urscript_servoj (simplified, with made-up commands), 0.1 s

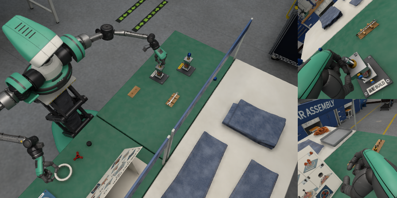R joints 98 95 -91 120 41 -58 127, 533 -441 271, 69 27 -67, 35 -94 -1, 6, tips 17 32 106, 18 62 108, 7 43 74, -9 40 66, -22 39 59. L joints 24 79 -15 64 96 -56 -30, 481 639 130, -1 0 -100, -100 4 1, 0, tips 18 -35 106, 19 -56 108, 7 -45 63, -10 -43 56, -22 -42 51. Torso joints 269. Base. Camera 1123 -467 1574, -30 45 -84, 82 57 2
right: servoj([1.7052, 1.6556, -1.5948, 2.1024, 0.7087, -1.0114, 2.2204])
right: rq_move(238)
right: set_thumb([0.017, 0.032, 0.106])
right: set_index([0.018, 0.062, 0.108])
right: set_middle([0.007, 0.043, 0.074])
right: set_ring([-0.009, 0.040, 0.066])
right: set_little([-0.022, 0.039, 0.059])
left: servoj([0.4217, 1.3775, -0.2602, 1.1222, 1.6841, -0.9801, -0.5312])
left: rq_move(255)
left: set_thumb([0.018, -0.035, 0.106])
left: set_index([0.019, -0.056, 0.108])
left: set_middle([0.007, -0.045, 0.063])
left: set_ring([-0.010, -0.043, 0.056])
left: set_little([-0.022, -0.042, 0.051])
set_torso([0.269])
set_base([0.000, 0.000, 0.0000])

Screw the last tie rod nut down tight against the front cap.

right: servoj([1.7111, 1.6573, -1.5881, 2.1038, 0.7174, -1.0169, 2.2127])
right: set_index([0.018, 0.063, 0.108])
right: set_middle([0.007, 0.044, 0.074])
right: set_ring([-0.010, 0.040, 0.065])
right: set_little([-0.021, 0.039, 0.058])
left: servoj([0.4149, 1.5508, -0.4591, 1.3000, 1.5941, -0.7856, -0.0037])
left: rq_move(246)
left: set_thumb([0.018, -0.032, 0.106])
left: set_index([0.019, -0.058, 0.108])
left: set_middle([0.007, -0.044, 0.063])
left: set_little([-0.021, -0.041, 0.051])
set_torso([0.266])
set_base([0.000, 0.000, -0.0001])
